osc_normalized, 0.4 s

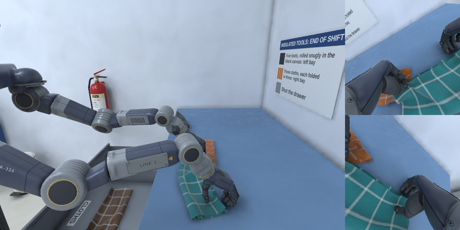R 749 -163 838, -5 7 -100, 100 4 -5, 46, tips 14 16 124, 21 77 125, 4 77 125, -13 78 121, -27 79 109. L 745 26 866, 6 -13 -99, -100 3 -7, 0, tips 15 -38 125, 22 -50 126, 3 -50 126, -13 -47 122, -28 -49 109. Base. Camera 543 -625 1282, 15 94 -30, 99 -17 -4

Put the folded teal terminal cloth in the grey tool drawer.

[-0.005, 0.000, -0.010, 0.000, 0.000, 0.000, 0.21, 0.005, 0.036, 0.000, 0.000, -0.022, 0.000, 0.000, -0.020, 0.002, 0.000, -0.025, 0.000, 0.000, -0.035, 0.000, 0.000, 0.000, 0.000, 0.000, 0.000, 0.000, 1.00, 0.000, 0.000, 0.000, 0.000, 0.000, 0.000, 0.000, 0.000, 0.000, 0.000, 0.000, 0.000, 0.000, 0.000, 0.000, 0.000, 0.000, 0.000]
